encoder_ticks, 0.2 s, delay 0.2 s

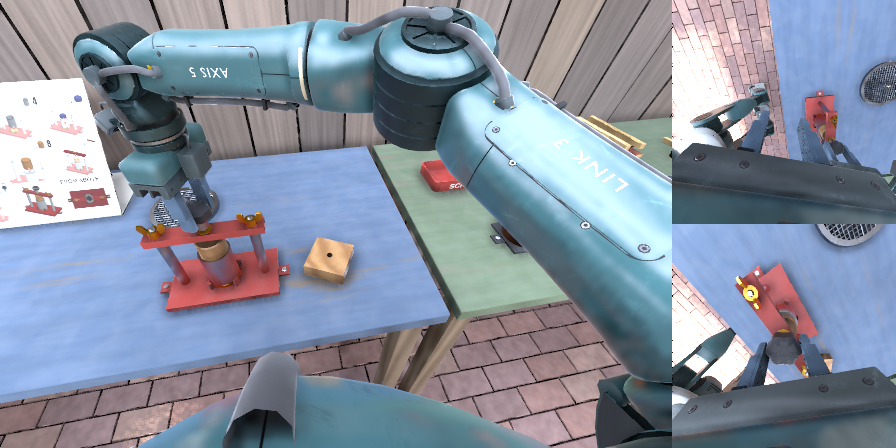R joints 105 -15 -100 55 -71 88 -3, 467 135 1029, 0 -1 -100, 94 -33 0, 43. L joints 120 69 -86 116 -64 113 -57, 340 307 1156, -1 -1 -100, 94 -34 -1, 40. Torso joints 397. Base. Camera 109 -15 1327, 70 -13 -71, -18 -98 0
3240,1883,913,2673,1242,3052,2018,43,3416,2834,1065,3363,1319,3339,1394,40,397,0,0,2048

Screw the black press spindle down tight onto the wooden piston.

3274,1874,856,2673,1307,3019,2651,33,3416,2834,1065,3362,1319,3340,1394,40,396,0,0,2048
